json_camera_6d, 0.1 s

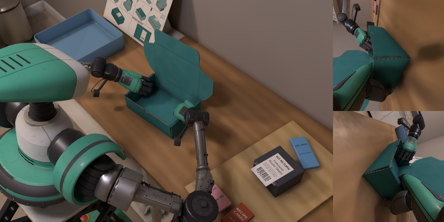R 86 38 1452, 36 29 89, -72 -52 46, 11, tips 15 40 122, 21 67 124, 4 67 124, -12 66 121, -27 69 110. L -91 -93 1578, 51 7 86, -74 -47 48, 4, tips 11 -43 122, 21 -62 124, 4 -63 125, -13 -63 121, -27 -63 109. Base. Camera 1157, -6 -65 -76
{"right": {"position": [0.086, 0.038, 1.452], "rotation": [-0.600, 0.800, -0.023, -0.717, -0.524, 0.460], "gripper": 0.011, "thumb": [0.015, 0.040, 0.122], "index": [0.021, 0.067, 0.124], "middle": [0.004, 0.067, 0.124], "ring": [-0.012, 0.066, 0.121], "little": [-0.027, 0.069, 0.110]}, "left": {"position": [-0.091, -0.093, 1.578], "rotation": [-0.433, 0.882, 0.187, -0.743, -0.466, 0.481], "gripper": 0.004, "thumb": [0.011, -0.043, 0.122], "index": [0.021, -0.062, 0.124], "middle": [0.004, -0.063, 0.125], "ring": [-0.013, -0.063, 0.121], "little": [-0.027, -0.063, 0.109]}, "base": [0.000, 0.000, 0.000]}

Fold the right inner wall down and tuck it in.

{"right": {"position": [0.084, 0.038, 1.453], "rotation": [-0.604, 0.796, -0.031, -0.729, -0.536, 0.425], "gripper": 0.000, "thumb": [0.019, 0.062, 0.113], "index": [0.021, 0.058, 0.121], "middle": [0.005, 0.060, 0.122], "ring": [-0.012, 0.062, 0.120], "little": [-0.027, 0.067, 0.109]}, "left": {"position": [-0.091, -0.091, 1.584], "rotation": [-0.423, 0.883, 0.204, -0.745, -0.467, 0.475], "gripper": 0.000, "thumb": [0.016, -0.066, 0.111], "index": [0.020, -0.054, 0.121], "middle": [0.005, -0.054, 0.121], "ring": [-0.012, -0.059, 0.121], "little": [-0.027, -0.062, 0.109]}, "base": [0.000, 0.000, 0.000]}
